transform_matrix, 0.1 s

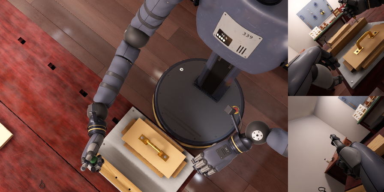R 633 -59 152, 18 97 18, 97 -20 11, 0, tips 67 95 79, 22 38 72, 5 32 60, -12 32 53, -27 33 50. L 402 150 75, 35 -13 -93, -87 33 -37, 20, tips 15 -29 125, 21 -64 125, 4 -64 125, -12 -65 122, -28 -67 110. Base. Camera 600 56 1197, -22 -17 -96, -64 77 1
right matrix: -0.141 0.974 0.178 0.633 -0.160 -0.200 0.967 -0.059 0.977 0.108 0.184 0.152; gripper: 0.000; thumb: 0.067 0.095 0.079; index: 0.022 0.038 0.072; middle: 0.005 0.032 0.060; ring: -0.012 0.032 0.053; little: -0.027 0.033 0.050
left matrix: -0.356 -0.866 0.350 0.402 -0.935 0.331 -0.131 0.150 -0.002 -0.374 -0.927 0.075; gripper: 0.020; thumb: 0.015 -0.029 0.125; index: 0.021 -0.064 0.125; middle: 0.004 -0.064 0.125; ring: -0.012 -0.065 0.122; little: -0.028 -0.067 0.110
base: 0.000 0.000 0.000

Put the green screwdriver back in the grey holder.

right matrix: -0.144 0.974 0.176 0.633 -0.162 -0.199 0.967 -0.059 0.976 0.110 0.186 0.142; thumb: 0.064 0.096 0.079; index: 0.022 0.039 0.071; middle: 0.005 0.034 0.060; ring: -0.011 0.033 0.054; little: -0.027 0.034 0.052
left matrix: -0.356 -0.866 0.350 0.402 -0.935 0.330 -0.133 0.150 -0.001 -0.375 -0.927 0.075
